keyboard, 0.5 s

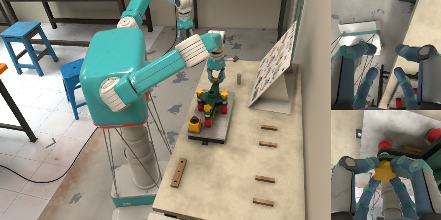R 136 829 1128, -1 100 0, -74 -1 -67, 24, tips 0 -22 122, 17 0 122, 0 15 122, -20 0 122. L 17 771 1443, -1 100 0, 76 1 65, 41, tips 0 27 123, 27 0 123, 0 -27 123, -27 0 124. Base. Camera 983, -8 66 75, 99 13 0

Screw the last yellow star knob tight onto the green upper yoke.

R> e30 x16 thumb 0 4 -4 index -3 0 -3 middle 0 -4 -5 ring 5 0 -5
